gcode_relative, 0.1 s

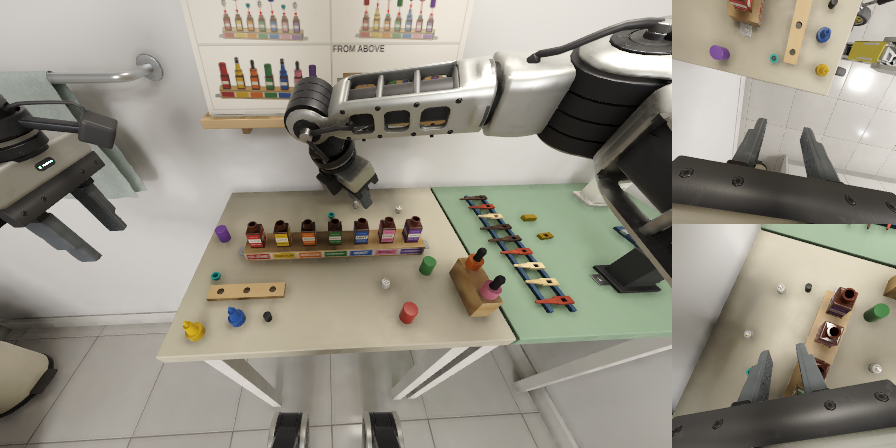R 484 -50 108, 29 -38 -88, -80 -60 0, 30. L 319 311 172, 0 0 -100, -100 -5 0, 43. Base. Head 0 45. Camera 121 0 393, 71 0 -71, 0 -100 0

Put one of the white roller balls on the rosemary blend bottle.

T1 G91 G1 X19.5 Y1.4 Z-14.1 A-2.8 B-2.4 C2.2 S30.3
